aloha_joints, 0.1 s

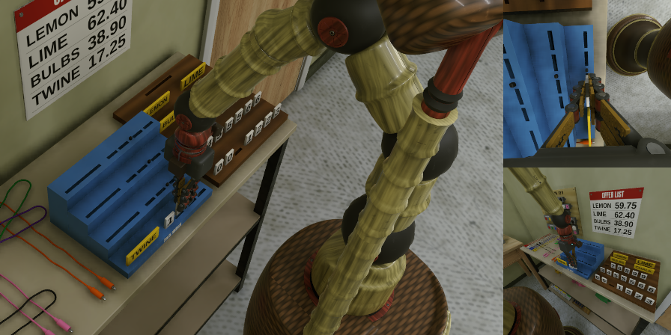R joints -15 1 37 115 0 26 -87, 417 107 78, 0 0 -100, -97 -22 0, 5. Torso joints 262. Camera -227 766 1302, 39 -52 -76, -66 -73 17
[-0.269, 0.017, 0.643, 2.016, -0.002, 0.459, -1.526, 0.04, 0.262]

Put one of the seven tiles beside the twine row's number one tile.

[-0.268, 0.018, 0.643, 2.014, 0.004, 0.459, -1.532, 0.00, 0.262]
